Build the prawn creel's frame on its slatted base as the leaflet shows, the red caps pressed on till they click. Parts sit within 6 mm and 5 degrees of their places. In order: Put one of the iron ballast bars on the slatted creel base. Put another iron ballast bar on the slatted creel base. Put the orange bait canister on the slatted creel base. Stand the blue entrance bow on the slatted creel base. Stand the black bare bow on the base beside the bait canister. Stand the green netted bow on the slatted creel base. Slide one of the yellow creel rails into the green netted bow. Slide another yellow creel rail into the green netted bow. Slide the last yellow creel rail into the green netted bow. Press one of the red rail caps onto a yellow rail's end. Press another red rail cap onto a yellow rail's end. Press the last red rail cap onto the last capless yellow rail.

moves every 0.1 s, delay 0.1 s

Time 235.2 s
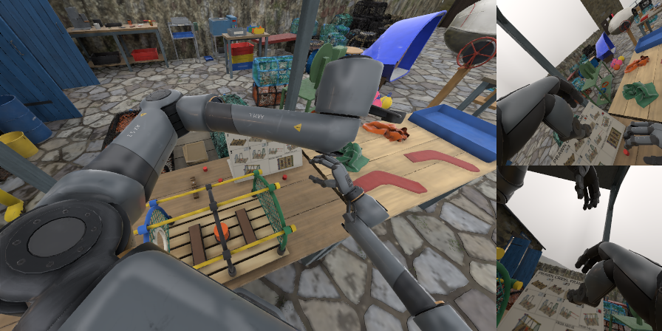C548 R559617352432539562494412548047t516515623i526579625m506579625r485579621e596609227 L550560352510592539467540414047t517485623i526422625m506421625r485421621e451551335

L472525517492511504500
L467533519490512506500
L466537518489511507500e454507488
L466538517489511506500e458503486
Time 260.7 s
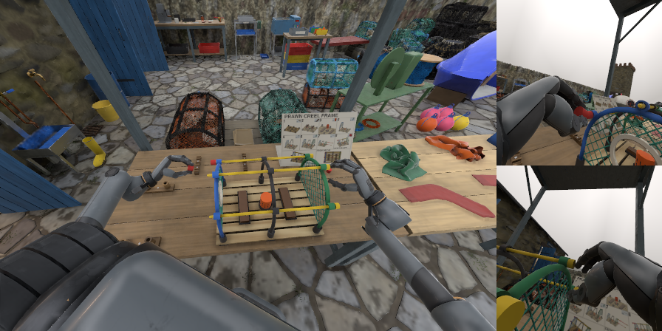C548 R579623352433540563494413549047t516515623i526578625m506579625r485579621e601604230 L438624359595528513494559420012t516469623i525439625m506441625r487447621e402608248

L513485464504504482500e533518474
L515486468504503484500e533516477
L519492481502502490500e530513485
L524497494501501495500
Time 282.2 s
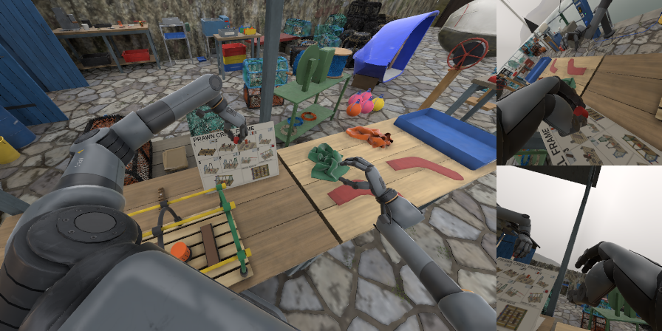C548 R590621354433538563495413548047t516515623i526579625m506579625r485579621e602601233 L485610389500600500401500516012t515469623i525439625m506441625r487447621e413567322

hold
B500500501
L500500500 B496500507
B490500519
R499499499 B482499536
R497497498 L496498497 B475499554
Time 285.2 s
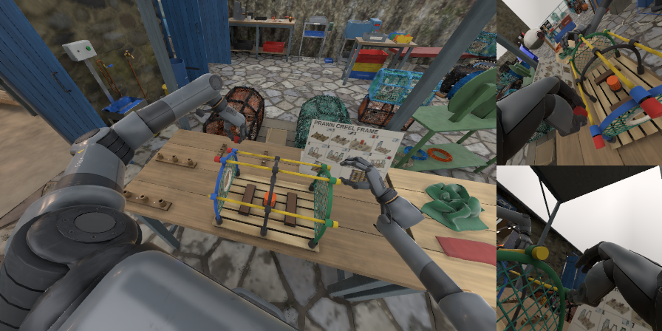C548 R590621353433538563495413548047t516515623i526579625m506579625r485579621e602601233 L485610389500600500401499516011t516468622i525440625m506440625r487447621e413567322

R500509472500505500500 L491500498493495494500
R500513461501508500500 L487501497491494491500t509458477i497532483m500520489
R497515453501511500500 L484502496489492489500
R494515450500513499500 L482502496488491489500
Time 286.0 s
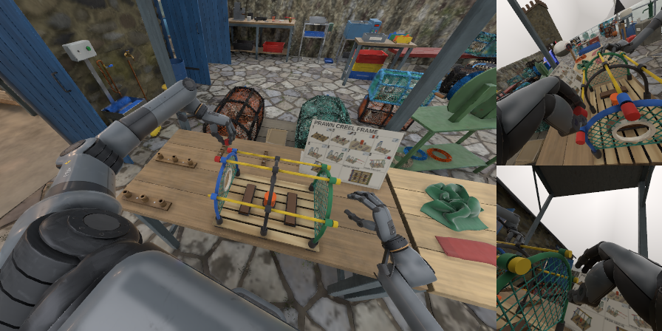C548 R588632321451539578506413548047t516515623i526579625m506579625r485579621e594608193 L474611386527593477404526492012t515468622i525440625m506440625r487447621e407571316

R491515456500505501500 L478503494488492489500
R489512464500504500500 L477504493488491489500
R485507480500502500500 L474505492488491489500
R483503496 L473505490488491489500
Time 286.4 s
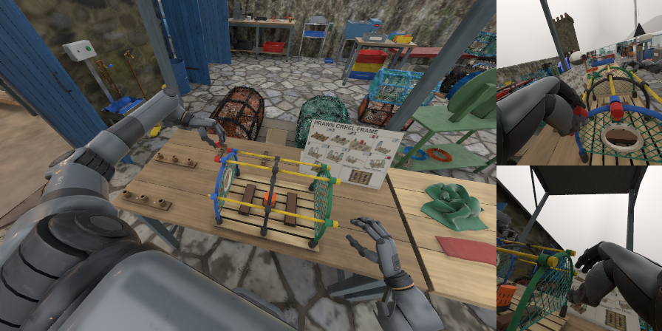C548 R585639302457539581511413548047t516515623i526579625m506579625r485579621e584606175 L465612383546582466412539474012t515468622i525440625m506440625r487447621e402574311

R483501504 L473507489488491489500
R484500505 L473508486488491489500e489516479
R485500503 L473509481488492489500e491524474
R487500502 L473511477488492489500e492526470
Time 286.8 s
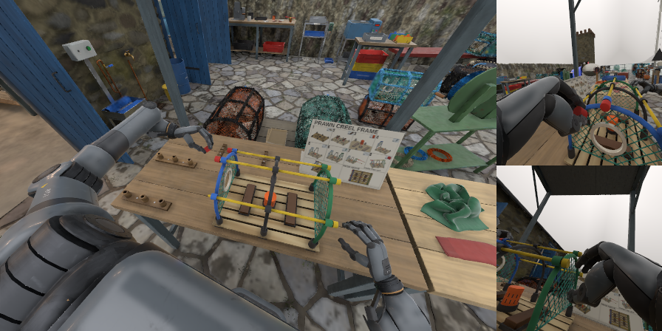C548 R577639301457539581511413548047t516515623i526579625m506579625r485579621e580608174 L453614377564565460424547454012t515468622i525440625m506440625r487447621e397578302

R493500501 L475513474488491489500e493527465
L479515471488491488500e495528462
L485516469488492488500e498528460
L489517467488492489500e503529458
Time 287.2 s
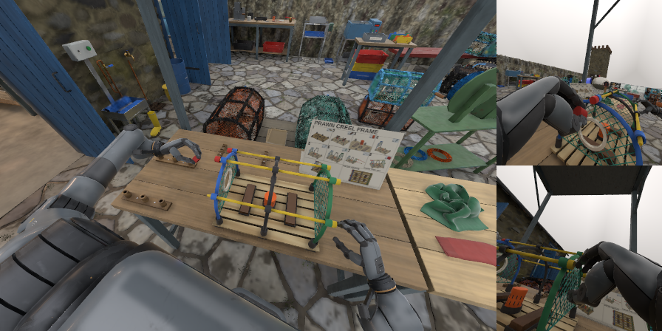C548 R574639302457539581511413548047t516515623i526579625m506579625r485579621e579609174 L443619366579545460440549437012t515468622i525440625m506440625r487447621e394590287

L493517467489492489500e508529456
L496517467489492488500t509459478m500521488e509524457
R500500500 L500517467488492488500e509519458
L503517468488492489500e514518458
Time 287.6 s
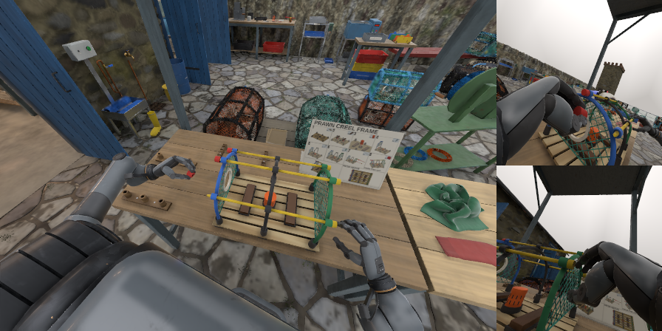C548 R574639302457539581511413548047t516515623i526579625m506579625r485579621e579608174 L440626350591521465460544420012t516468622i525440625m506440625r487447621e397604263

L507516469488492489500e515515460
L511515472490493490500
L517510479494496493500
L522504488497498497500
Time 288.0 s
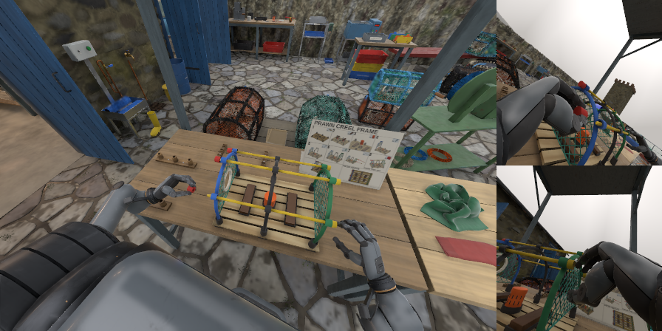C548 R574639302457539581511413548047t516515623i526579625m506579625r485579621e579609174 L443633338597502474475536410012t517468622i525440625m506440625r487447621e403609248

L521501494
L516500496
L509500498
hold
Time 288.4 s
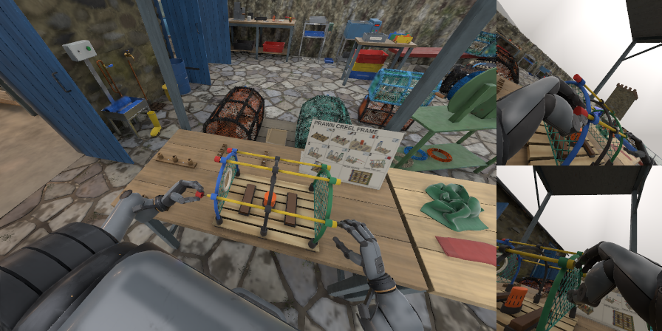C548 R574640302457539581511413548047t516515623i526579625m506579625r485579621e579608174 L451633335597500475477535409012t517468622i525440625m506440625r487447621e404610245

hold
hold
hold
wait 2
L502499499500499499500
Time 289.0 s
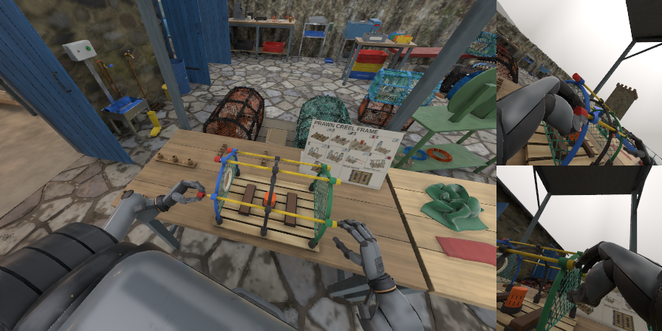C548 R574639302457539581511413548047t516515623i526579625m506579625r485579621e579609174 L452633335597500475477535409012t517468622i525440625m506440625r487447621e405610245

L504499499500498499500
L506499499500497499500
R501501500 L507499499500497499500
L509499498
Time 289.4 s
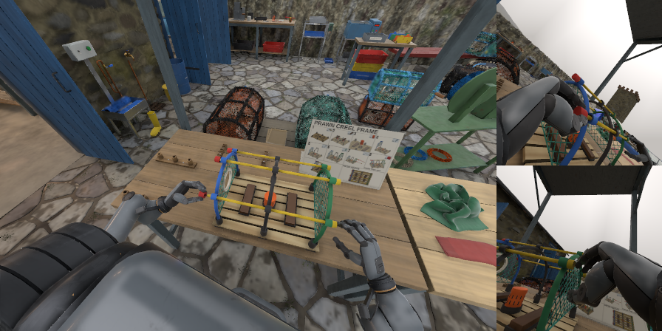C548 R574640302457539581511413548047t516515623i526579625m506579625r485579621e579609174 L454633335598498478480535408012t517468622i525440625m506440625r487447621e406610243

L511499497
R500500500500501500500 L510500497
R500501500 L509500498
R497500500 L507500498
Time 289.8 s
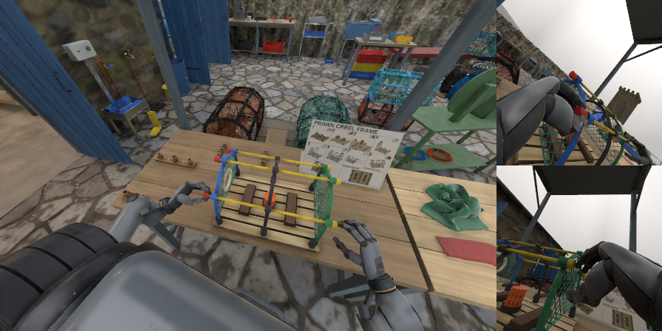C548 R574640302458539582511413548047t516515623i526579625m506579625r485579621e578609174 L458632334598498479481535408012t517468622i525440625m506440625r487447621e407611241

R494500501 L507500498
R491500502 L509500498
R488500503 L511499497e499499498
R486500504 L514499496t507455474i498530485m500516493
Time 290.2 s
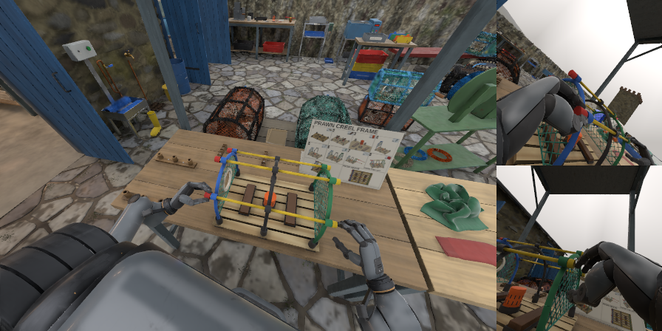C548 R574640302459539582513413547047t516515623i526578624m506579625r485579621e577609174 L459632334598499480482535408012t517468622i525440625m506440624r487447621e407611240

R485500504 L516500495
R485500504
hold
hold
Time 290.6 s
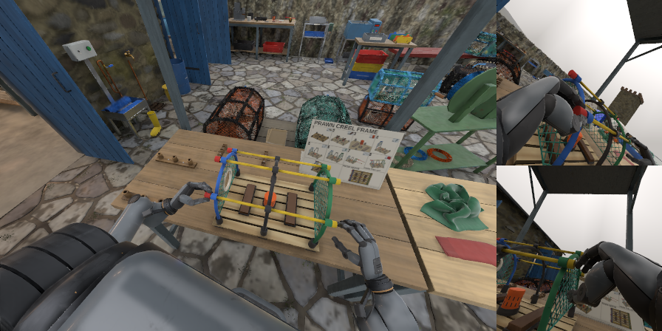C548 R573640302460538583515413547047t516515623i526578624m506579625r485579621e576610174 L459632334598499481483535408011t516467622i525439625m506440625r487447621e407610240

R486500504i500502501
R489500503 L511500497
R494500502 L507500498
R500500501 L504500499
R505500499 L501500500
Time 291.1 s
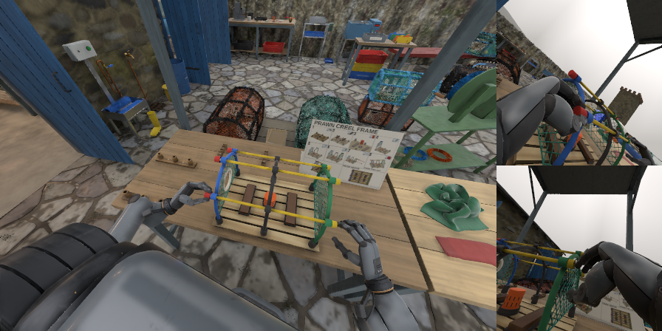C548 R574640302459538583514413547047t516515623i526578625m506579625r485579621e577609174 L459632334598498480482535408011t515467622i525439625m506439625r487447621e407611240

R505500499500498498500
R503500500 L500500500
Ri500499500
hold
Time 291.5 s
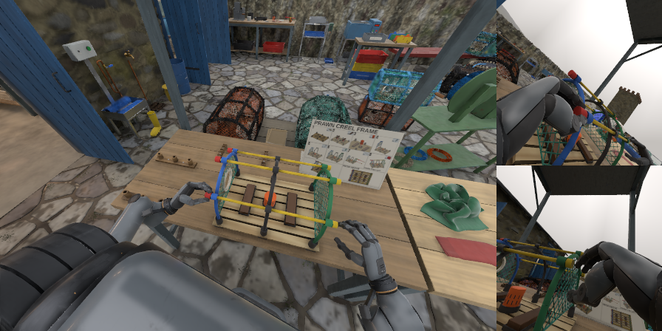C548 R575640302458539582511413547047t516515623i526579625m506579625r485579621e579609174 L459632334598498480481535408012t515467622i525439625m506439625r487447621e407611240

R501500500 Lt506465484i498524490m500514494
R506499499 Lt502487496i499508497m500505498
R513498496 Lt500501500i500499500m500499500
R522494490 L500500500i500499500r500498500
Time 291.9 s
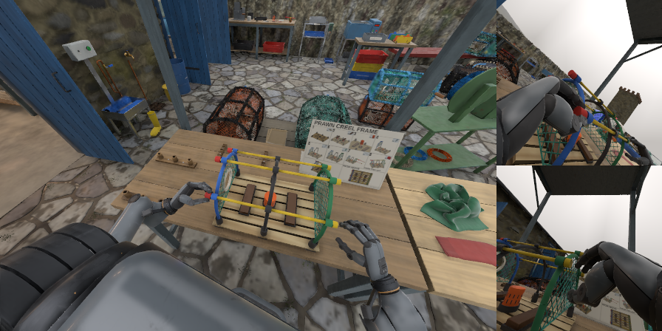C548 R577640301458539582511413547047t516515623i526578625m506579625r485579621e580608174 L459632334598498479481535408013t515469623i525438625m506439625r487447621e407611240

R529490484 Lt500501500i500499500m500498500r500497500
R531484475 Lt500501500i500498500m500498500r500497500
R530479468 L499500500t500504499i501494499m500495499r499493500
R527478467 L493500501t501510500i501489499m500489499r499485500
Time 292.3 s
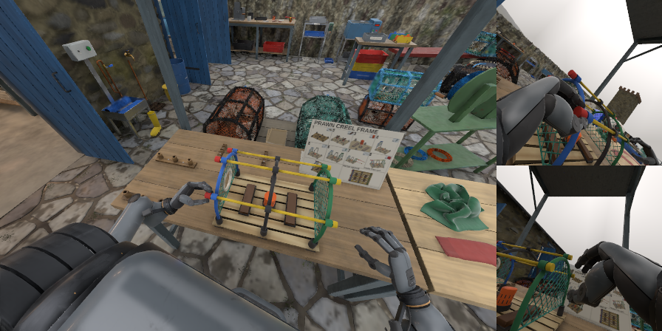C548 R589634292458539582511413548047t516515623i526578625m506579625r485579621e584602169 L459632333598498479481535408019t516471623i525436626m506436626r487444621e407611240

R523481471 L485499502t501514501i501485499m500485499r498481500
R518486478 L474497502t501514501i501487500m500486500r498481500
R511491487 L465494501m500492500r499487500e495497501
R504496495 L459488494t500504500e496495494
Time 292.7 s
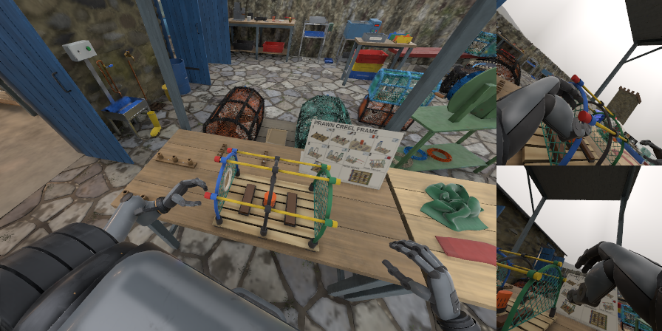C548 R599627281458539582511413548047t516515623i526578625m506579625r485579621e587591161 L451631334598498479481535408049t517486623i527420625m506420625r485423621e406610241

L457481486e492490488
R500500499 L459478483e495492486
L464479485e500496488
L474486489
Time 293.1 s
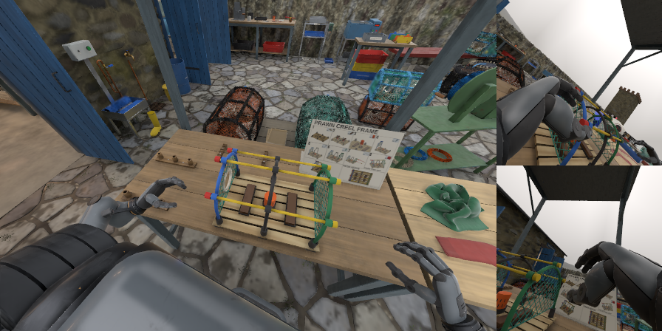C548 R599626280458539582511413547047t516515623i526578625m506579625r485579621e587590160 L432623329598499479481535408053t516488623i527418625m506418625r484418621e403607237

L484491494
L493496497
R500500501 L498499499
hold
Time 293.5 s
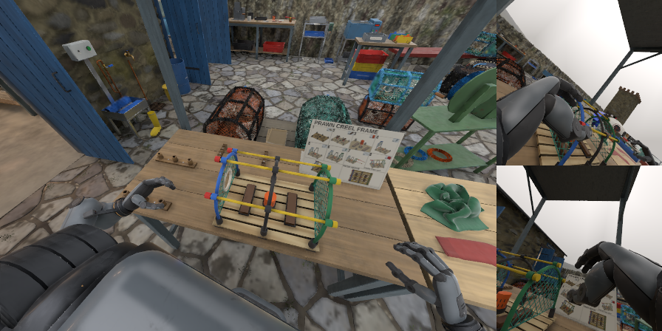C548 R599626280458539582511413547047t516515623i526578625m506579625r485579621e587590160 L426620326598498479481535408053t516488623i527418625m506418625r484418621e403605235

hold
hold
hold
hold
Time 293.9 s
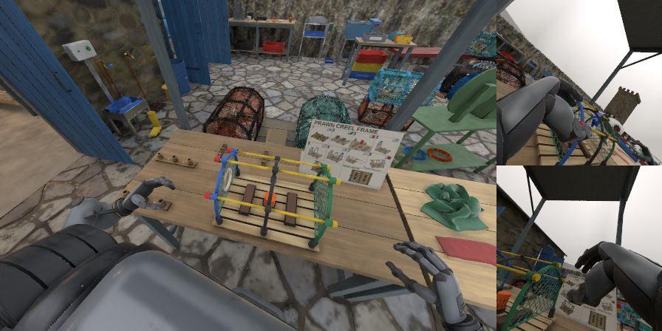C548 R599626280458539582511413547047t516515623i526578625m506579625r485579621e587590160 L426620326598498479481535408053t516488623i527418625m506418625r484418621e403605235

hold
hold
hold
hold
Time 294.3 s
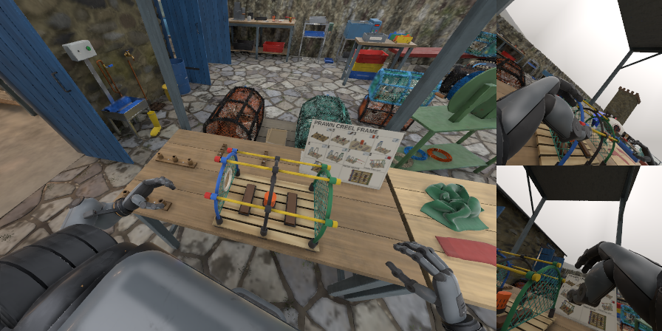C548 R599626280458539582511413547047t516515623i526578625m506579625r485579621e587590160 L426620326598498479481535408053t516488623i527418625m506418625r484418621e403605235

done
